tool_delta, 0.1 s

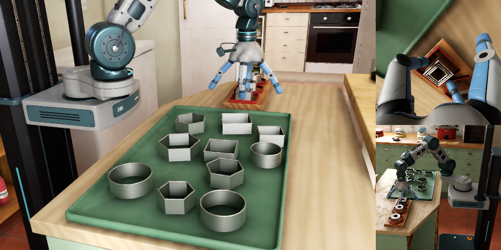R 176 326 1091, -1 100 0, 30 0 96, 68, tips 0 -43 157, 110 0 149, 0 43 158, -110 0 149. Base. Camera 383, -1 38 93, 100 3 0

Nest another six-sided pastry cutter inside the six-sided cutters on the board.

R500500495500500500501t500500500i512500491m500501500r489500492 B500500500
